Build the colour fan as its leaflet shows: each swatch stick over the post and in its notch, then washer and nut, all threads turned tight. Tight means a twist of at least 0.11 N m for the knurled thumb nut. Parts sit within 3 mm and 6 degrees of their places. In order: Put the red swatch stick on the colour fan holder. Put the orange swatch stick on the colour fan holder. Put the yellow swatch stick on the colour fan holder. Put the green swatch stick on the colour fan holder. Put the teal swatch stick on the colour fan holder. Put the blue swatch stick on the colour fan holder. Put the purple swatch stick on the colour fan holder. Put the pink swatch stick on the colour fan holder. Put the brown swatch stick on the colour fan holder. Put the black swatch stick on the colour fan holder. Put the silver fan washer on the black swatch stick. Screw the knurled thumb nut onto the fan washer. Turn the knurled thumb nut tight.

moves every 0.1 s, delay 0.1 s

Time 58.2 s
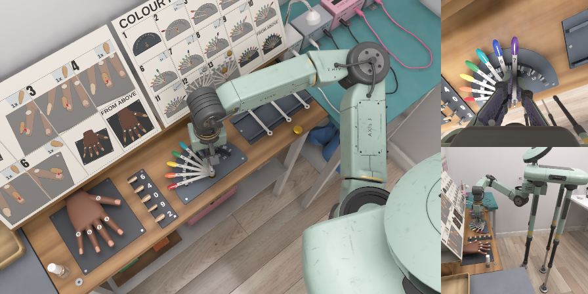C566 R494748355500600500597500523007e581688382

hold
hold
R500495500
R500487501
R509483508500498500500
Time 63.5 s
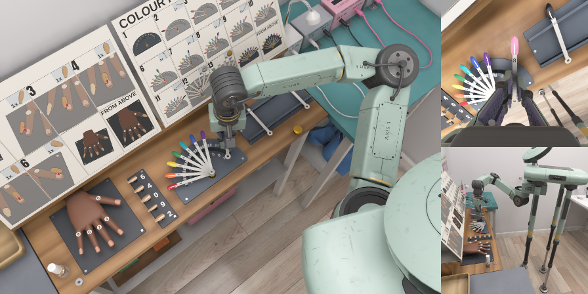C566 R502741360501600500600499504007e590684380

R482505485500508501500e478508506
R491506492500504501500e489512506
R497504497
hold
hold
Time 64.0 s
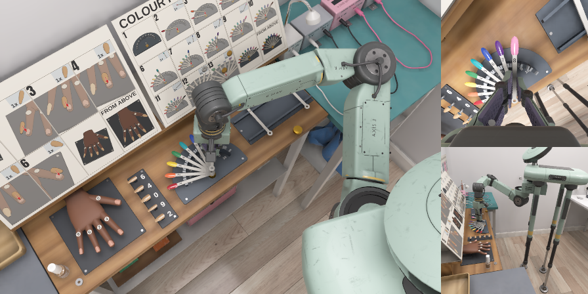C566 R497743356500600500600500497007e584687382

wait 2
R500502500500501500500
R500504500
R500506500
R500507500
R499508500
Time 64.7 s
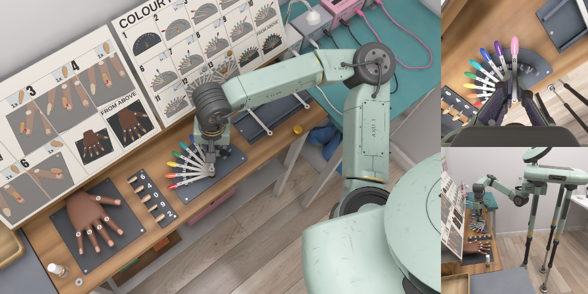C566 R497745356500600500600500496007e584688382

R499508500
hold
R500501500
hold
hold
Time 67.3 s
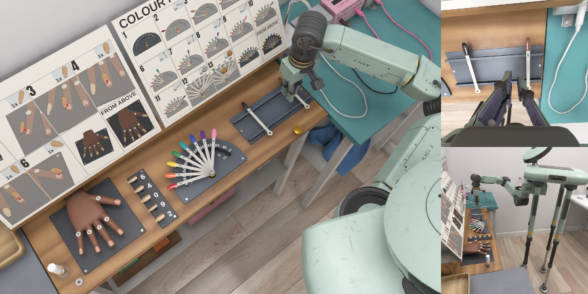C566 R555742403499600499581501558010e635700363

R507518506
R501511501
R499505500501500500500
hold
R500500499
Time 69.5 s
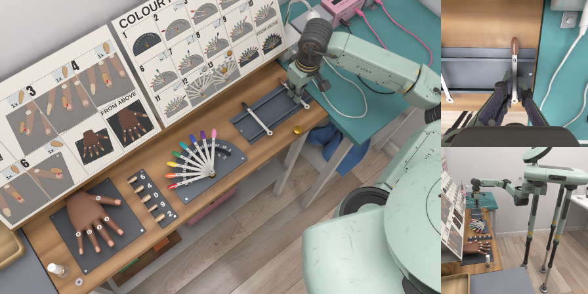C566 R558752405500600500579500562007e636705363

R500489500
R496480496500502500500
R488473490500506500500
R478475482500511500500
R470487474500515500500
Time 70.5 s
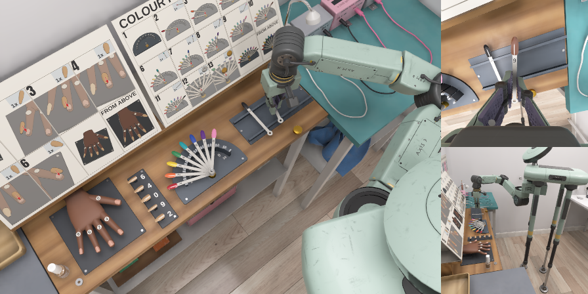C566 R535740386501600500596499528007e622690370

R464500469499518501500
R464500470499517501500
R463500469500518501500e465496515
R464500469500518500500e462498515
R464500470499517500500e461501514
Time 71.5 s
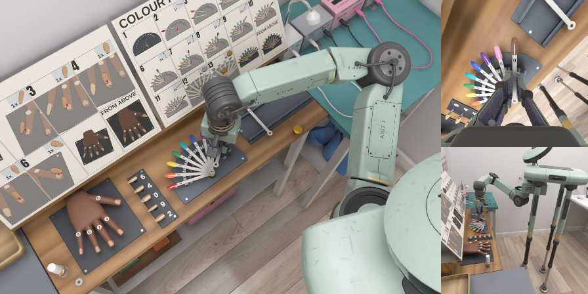C566 R501742356500600501596500471007e587683380

R499502499
hold
hold
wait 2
R500502499
R500503499
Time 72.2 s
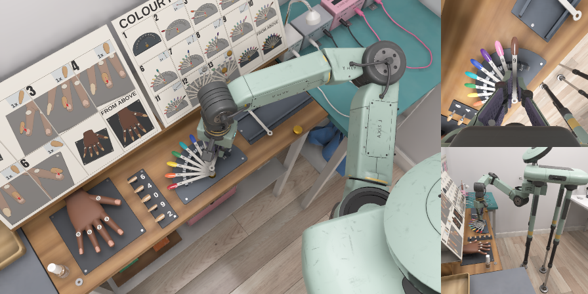C566 R500743355500600500595500469007e587683380

R500505500
R500506500
R500507500
R500507500500501501500
R500505500
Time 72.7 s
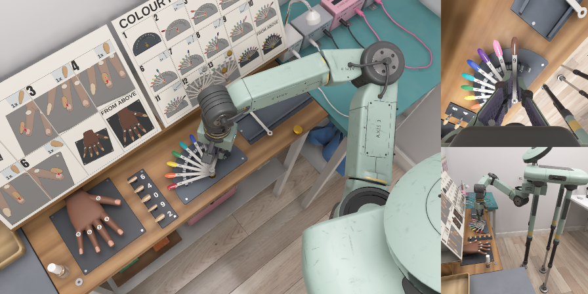C566 R500746355500600500595500468007e587685381

hold
hold
hold
R500500500500500500510
R500500500500500500503
hold
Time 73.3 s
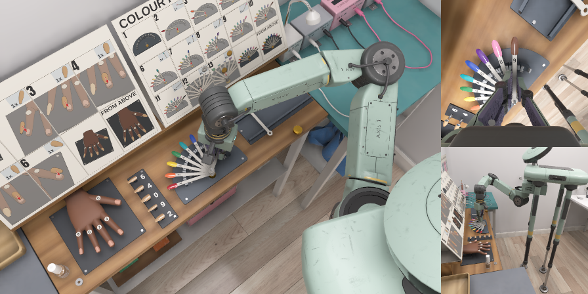C566 R500747355500600500595501468010e587685381

hold
R500496500
R501489501500499500500
R505485505500495500500
R511486511500489500500
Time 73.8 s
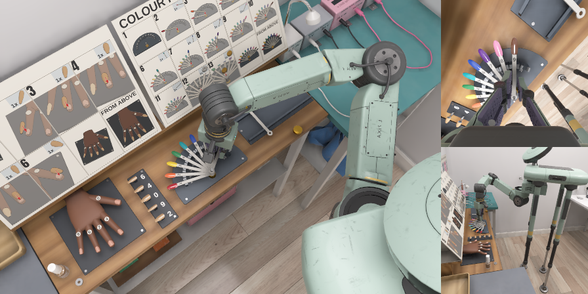C566 R501743356499600501596501471010e589684380

R516490515499485499500
R518495517500483499500
R517499517500483500500
R518501517500483500500
R519501518500482500500
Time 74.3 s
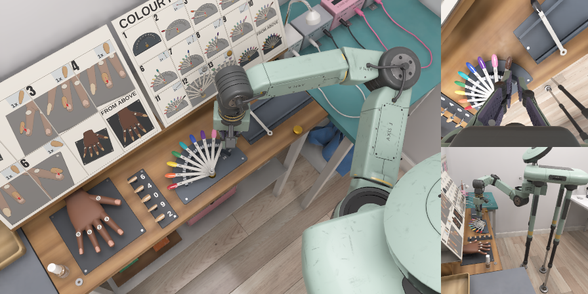C566 R511740365500600500600500502010e599690380

R518500517500483500500
R518500517500483499500
R518500517501483499500e517504495
R518500518501482500500e520496491
R519500517500482500500e518497491
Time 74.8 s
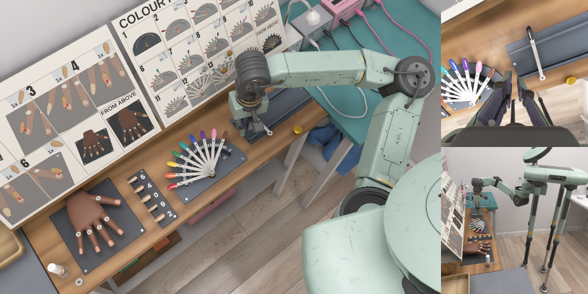C566 R521740375500600500594500535010e610694377

R518501517500483500500e517504493
R518502518500483500500e516504493
R516507515500485500500e514499492
R511517510501489499500e511499494
R506521506501493499500e508503497
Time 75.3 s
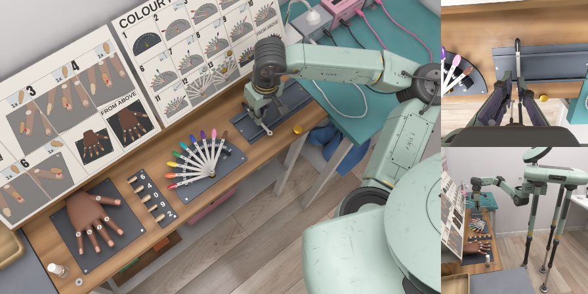C566 R529744383500600500580500560010e618695374

R503517503e504507500
R501509501500500500500e501506501
Re501502500
hold
R500500499
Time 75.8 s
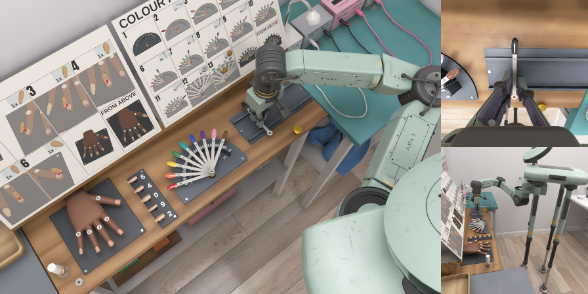C566 R530749384500600500579500562010e619697373

hold
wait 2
R500504500
R500507500
R500508500
R500506500
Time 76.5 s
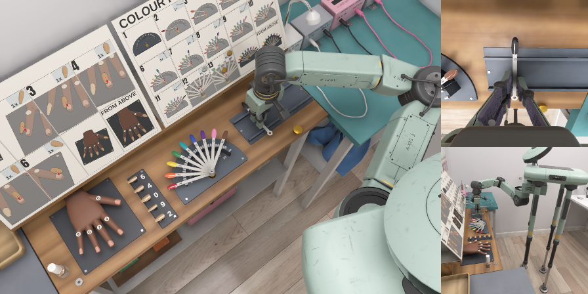C566 R530751383500600500579500561010e619698374

R500503500
hold
R500500500500501500500
hold
hold
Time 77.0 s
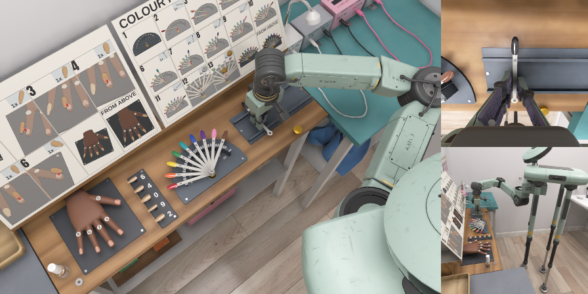C566 R530752383500600500579500561010e619698374

R500500500500500500490
hold
hold
hold
hold
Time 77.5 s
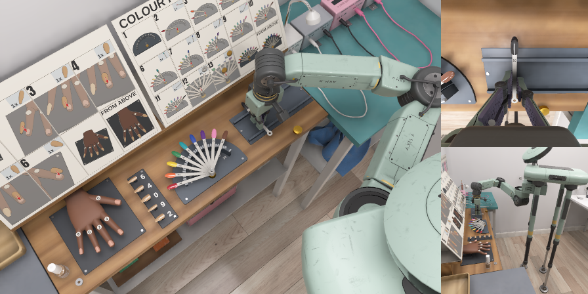C566 R530752383500600500579500561007e619698374

hold
R500498500
R500491500
R499483500
R496475496500505500500
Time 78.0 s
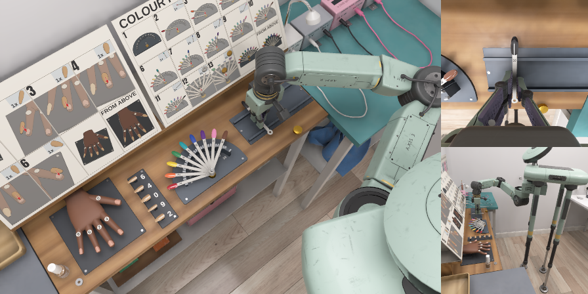C566 R530748383500600500579500561007e619697373

R491472491500511500500
R488481487500516500500
R486493485500519500500
R486500484499519500500
R486501484499519500500
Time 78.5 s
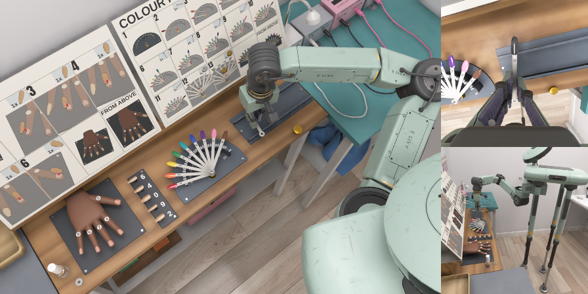C566 R524740377500600500593500536007e613688374

R486500484500519500500
R486500484500519501500
R486500484500519501500e487500506
R486500485500519500500e485504508
R485500485500519500500e484497505
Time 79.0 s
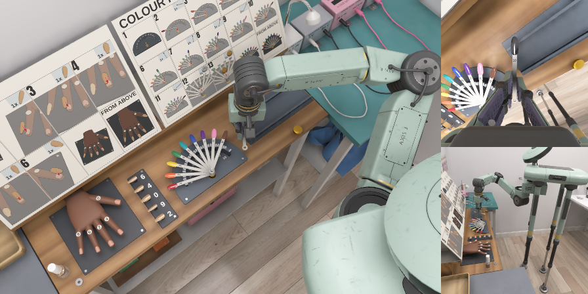C566 R516740368500600500600500500007e606685376

R486500484500519500500e484499505
R486500484500519501500e484504507
R486500485499519501500e483500505
R486500485499518500500e483497504
R486500485500518500500e481506507
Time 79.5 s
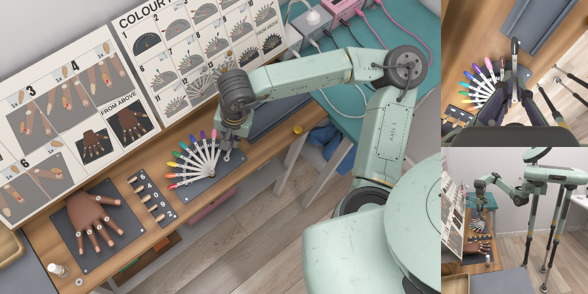C566 R508740359500600500594500465007e597684379

R487501486500517500500e482505506
R490503489500514500500
R493505492500510500500
R496506495500506501500
R498504498
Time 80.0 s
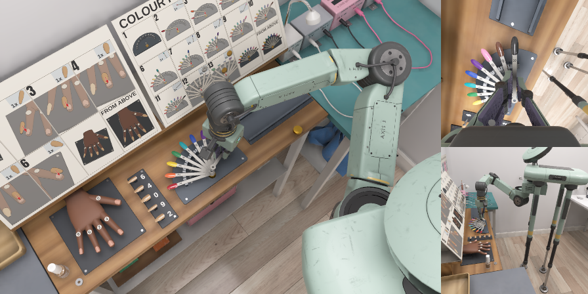C566 R503742354500600500583500444007e590684380

hold
hold
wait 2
R500502500
R500503499500501499500
R500504499
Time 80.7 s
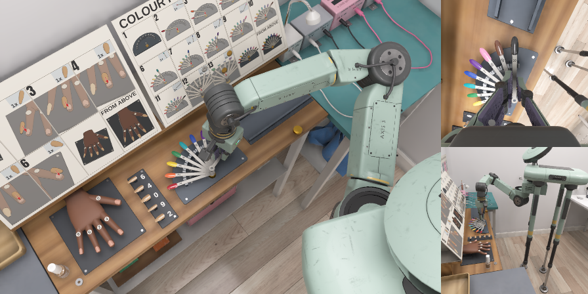C566 R503743354500600500583500444007e590684380

R500505500500500500500
R500506500
R500506500
hold
hold
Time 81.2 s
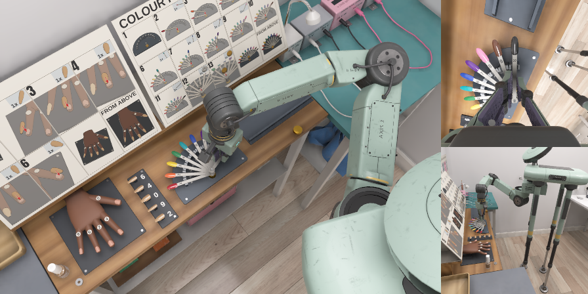C566 R503746354500600500583500444007e590685381

hold
R500500500500500500510
R500500500500500500503
hold
hold
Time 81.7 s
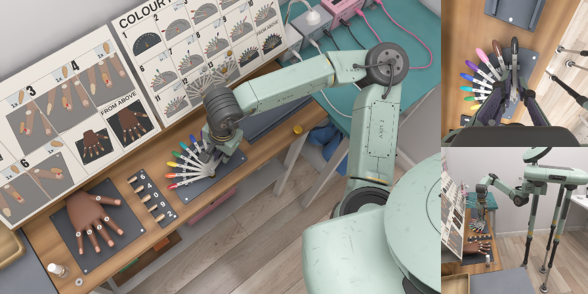C566 R503746354500600500583500444010e590685381

R500496500
R500488500
R495478495500498500515
R486468487500495500500e478501503
R476468478500491500500e463503505
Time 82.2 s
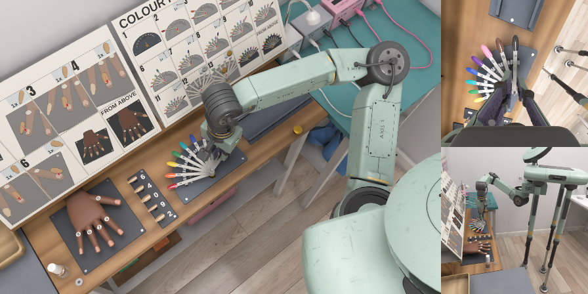C566 R501737351500600500584500446015e586684380

R467478470500488500500
R462487465500487500500
R460494462500486499500
R460498463500486500500
R460500463500485501500
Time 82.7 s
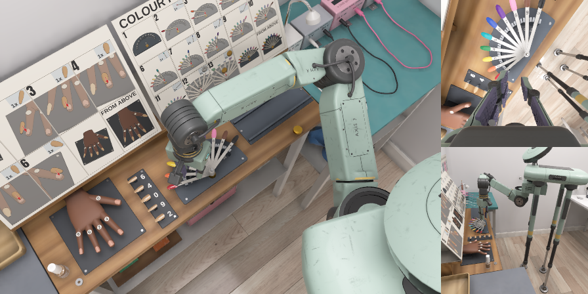C566 R481730332501600500595500469025e557680378

R461501464500485501500
R460501463500485501500
R460500463500486501500
R460500463500486501500
R460500464500486501500
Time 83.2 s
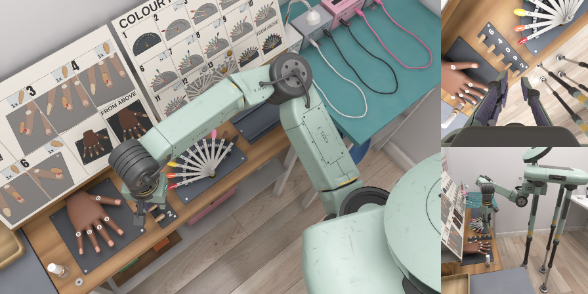C566 R459730312501600500600500496025e530681366

R460500464499486501500
R460501464499485501500
R460501464500485501500
R459501463500485501500
R459501463500486501500
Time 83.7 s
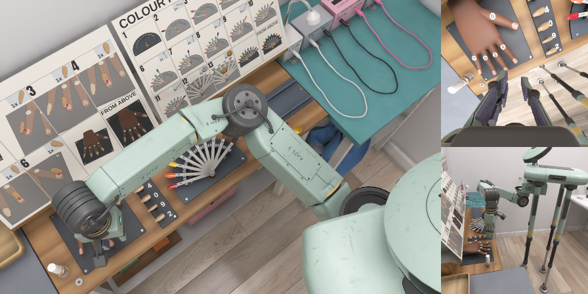C566 R437730292501600500597499524025e507684346

R460501464500486501500
R460502464500485501500
R466513470500488501500e478508457
R475530478500491501500e485513472
R485540489500495502500
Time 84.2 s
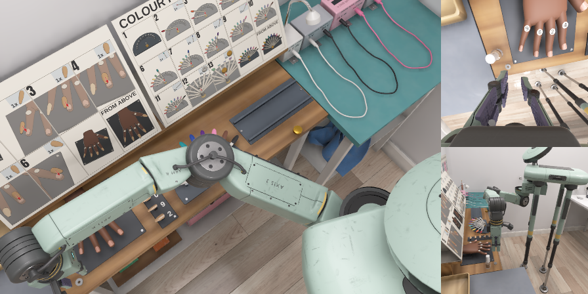C566 R419736274501600500589499545025e493689322

R494542497
R498535500
R500522501
R500513501
hold
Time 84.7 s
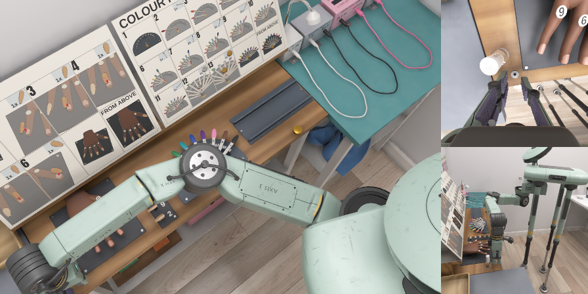C566 R418751273500600500588500547025e492696324

hold
hold
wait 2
R500505500
R500509500
R500509500
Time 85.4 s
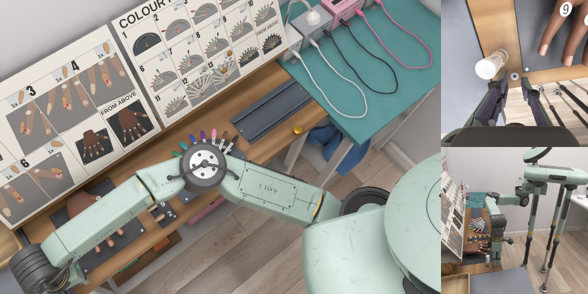C566 R417753273500600500588500547025e492697325

R500506500
R500503500
hold
hold
R500500500500500500486
hold
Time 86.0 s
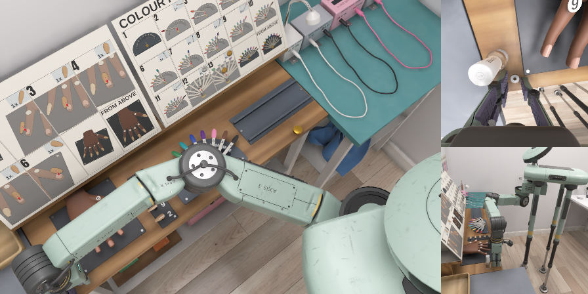C566 R417755273500600500588500547025e492698325

hold
hold
hold
hold
R500499500500500500494
R500492500
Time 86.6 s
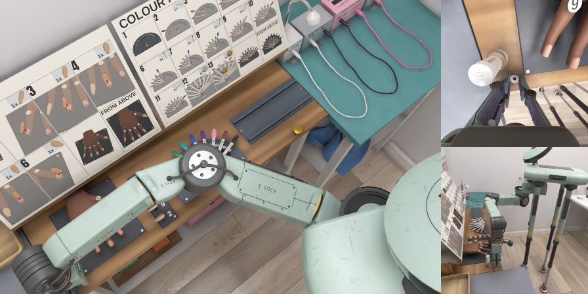C566 R417755273500600500588500547016e492698325

R500482500
R500467500
R501455501
R509453507
R518460515501499500500
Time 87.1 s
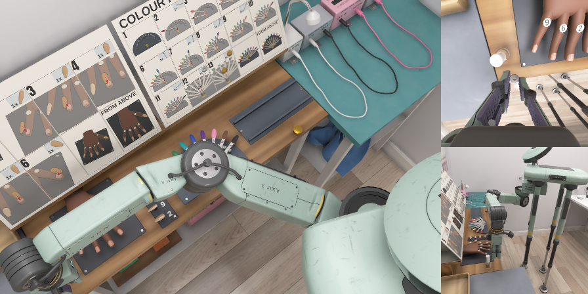C566 R419737274499600500588501547016e494689324

R529475525500497499500
R537491532500497499500
R541499536500497499500
R541500536500497499500
R542500536500497499500
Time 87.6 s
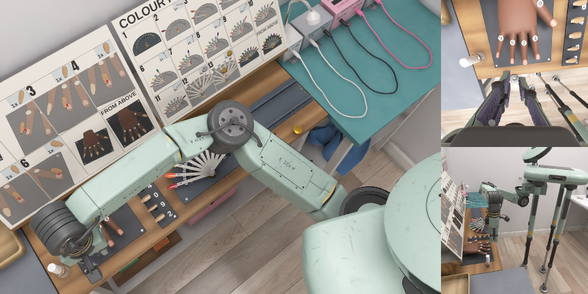C566 R438730291499600501586501551016e508683347

R543501536499497498500
R543501536500496498500
R542501536500496499500
R542501536500497499500
R542501536500497498500
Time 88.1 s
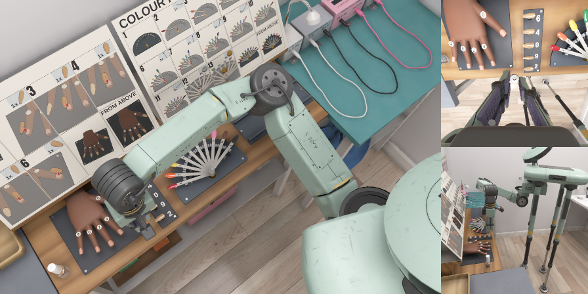C566 R461730311499600500582501557016e530683367

R542501536500497498500
R542501536500497499500
R542501536500497499500
R542502536500497499500
R542506536500496499500
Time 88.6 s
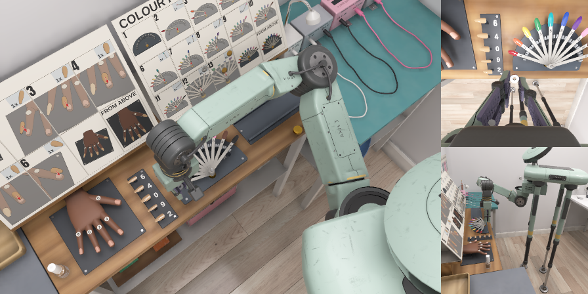C566 R483730330499600500579500561016e556688380

R540511534500496499500e552514512
R532519527e547503505
R522524518500499499500e535500501
R512522510e520505502
R504516503e507506502
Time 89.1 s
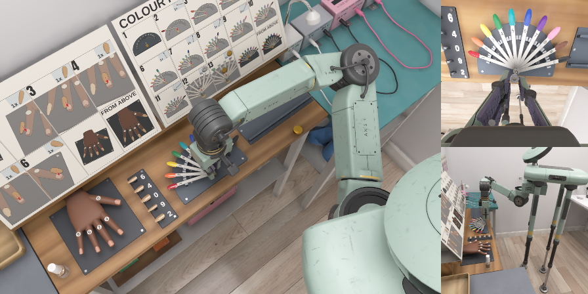C566 R498740343500600500576500564016e577692384

R500508500
hold
R500500500
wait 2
R499501501
R499502502
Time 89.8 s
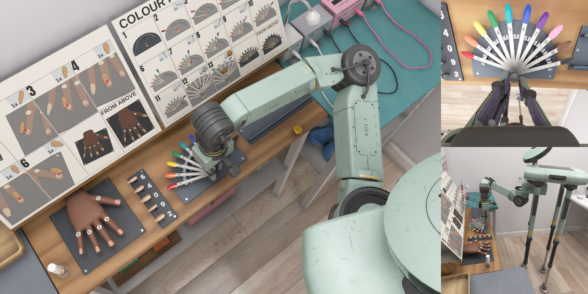C566 R498742343500600500576500564016e577692384

R499504501
R500506500
R500507500
R500507500
R500504500
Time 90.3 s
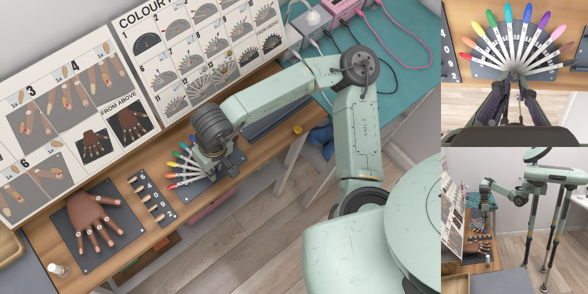C566 R498745343500600500576500564016e577694384

hold
hold
R500500500499500500510
R500500500500500500508
hold
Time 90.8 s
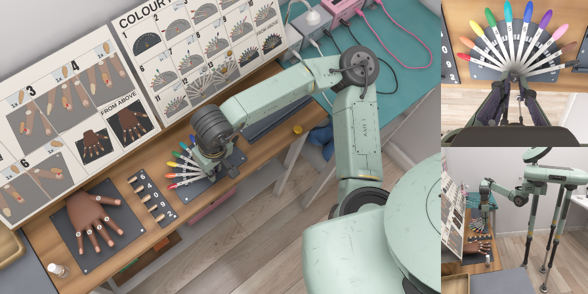C566 R498745343500600500576500564021e577694384

hold
R501496501
R502490501
R511487506500499500508
R525488515500497500500
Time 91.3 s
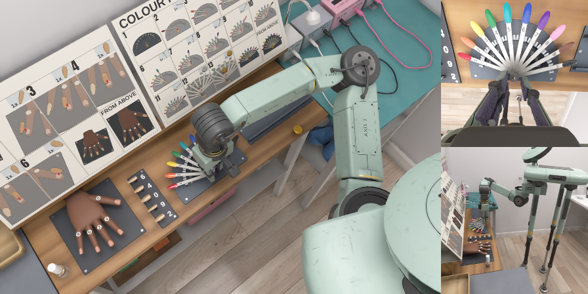C566 R499743344500600500576500565024e580693384

R536493521499497500500
R543497525499497500500e556504491
R544500525500496500500e559496484
R544500525501496500500e555499481
R544500525500497499500e555496476
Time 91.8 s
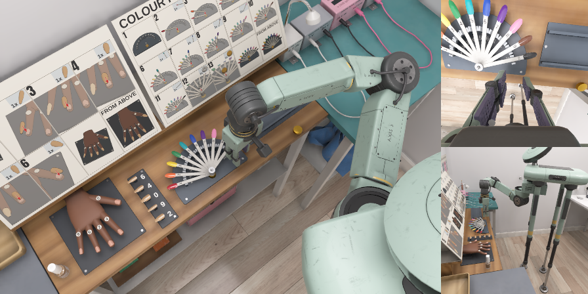C566 R519740356499600500572501569032e609695378

R544500526500497499500e550499474
R544500526500496499500e548499471
R544500525500496499500e544499469
R544501525500497499500e540505470
R543503525500497500500
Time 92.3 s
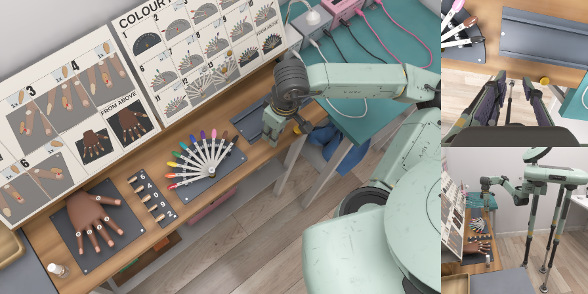C566 R543740370500600500567500574032e634696362

R535510521501497500500
R523519514501498499500
R511522506
R503517502
R500510500
